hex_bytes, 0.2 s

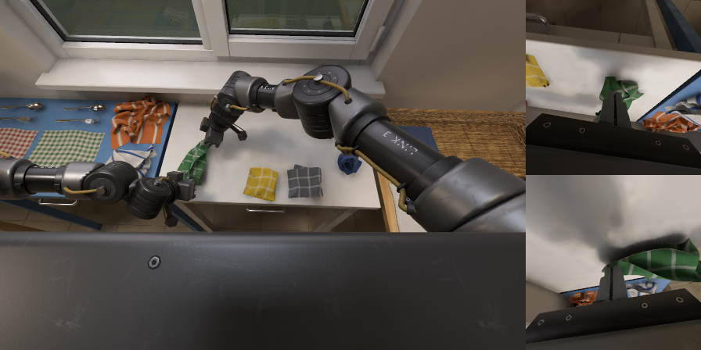R -202 637 438, -51 86 2, -3 1 -100, 2. L -237 630 279, 10 83 55, -98 0 17, 2. Base. Head 0 64. Camera 1495, 0 90 44, 100 0 0

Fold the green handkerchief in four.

780801728800800800F7877480372B800800800F80800800800800800
